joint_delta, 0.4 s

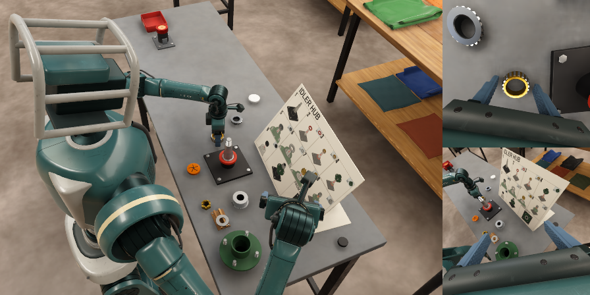R joints 21 56 20 127 -86 97 -9, 391 -292 335, 48 53 -70, 74 -67 0, 110. L joints 48 38 -59 88 -122 90 12, 483 223 14, 0 0 -100, -48 -88 0, 70. Torso joints 470. Base. Camera -2 -623 1108, 33 55 -77, 87 -49 1

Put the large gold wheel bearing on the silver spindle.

L499500500500499499504495 B500500500
